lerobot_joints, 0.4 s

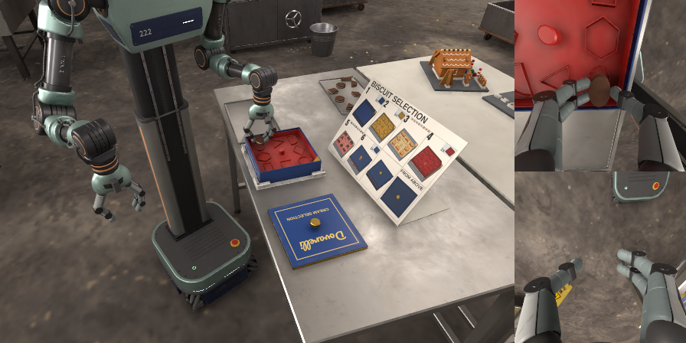R joints -1 27 113 28 -110 -79, 402 -340 154, 0 0 -100, 0 100 0, 50, tips 0 -34 145, 12 33 146, -12 33 146. L joints -24 -5 122 0 -101 66, 278 201 74, -4 -9 -100, -38 -92 10, 27, tips 0 22 145, 12 -22 146, -12 -22 146. Torso joints 906. Base. Camera 1137 -426 822, -62 44 -65, 60 80 -4
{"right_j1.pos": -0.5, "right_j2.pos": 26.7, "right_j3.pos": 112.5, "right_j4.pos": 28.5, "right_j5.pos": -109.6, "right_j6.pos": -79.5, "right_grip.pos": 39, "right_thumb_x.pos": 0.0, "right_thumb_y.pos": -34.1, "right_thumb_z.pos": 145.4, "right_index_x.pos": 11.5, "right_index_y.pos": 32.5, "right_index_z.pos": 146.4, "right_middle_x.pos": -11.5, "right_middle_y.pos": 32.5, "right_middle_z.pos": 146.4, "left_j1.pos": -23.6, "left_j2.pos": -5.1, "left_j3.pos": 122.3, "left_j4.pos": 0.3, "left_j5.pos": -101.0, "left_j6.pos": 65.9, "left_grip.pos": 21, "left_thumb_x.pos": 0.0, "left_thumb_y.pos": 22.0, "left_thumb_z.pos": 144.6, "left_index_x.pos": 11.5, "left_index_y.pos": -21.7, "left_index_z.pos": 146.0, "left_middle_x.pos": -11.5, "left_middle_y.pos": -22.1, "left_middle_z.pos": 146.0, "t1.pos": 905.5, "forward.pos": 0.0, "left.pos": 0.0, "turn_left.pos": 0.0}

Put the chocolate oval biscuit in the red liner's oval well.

{"right_j1.pos": -0.5, "right_j2.pos": 26.6, "right_j3.pos": 112.5, "right_j4.pos": 28.4, "right_j5.pos": -109.6, "right_j6.pos": -79.5, "right_grip.pos": 39, "right_thumb_x.pos": 0.0, "right_thumb_y.pos": -33.8, "right_thumb_z.pos": 145.1, "right_index_x.pos": 11.5, "right_index_y.pos": 32.8, "right_index_z.pos": 146.4, "right_middle_x.pos": -11.5, "right_middle_y.pos": 32.8, "right_middle_z.pos": 146.4, "left_j1.pos": -23.7, "left_j2.pos": -4.7, "left_j3.pos": 120.4, "left_j4.pos": 1.2, "left_j5.pos": -98.8, "left_j6.pos": 66.1, "left_grip.pos": 9, "left_thumb_x.pos": 0.0, "left_thumb_y.pos": 18.1, "left_thumb_z.pos": 143.4, "left_index_x.pos": 11.5, "left_index_y.pos": -19.2, "left_index_z.pos": 145.5, "left_middle_x.pos": -11.5, "left_middle_y.pos": -19.0, "left_middle_z.pos": 145.4, "t1.pos": 905.5, "forward.pos": 0.1, "left.pos": 0.2, "turn_left.pos": 0.0}
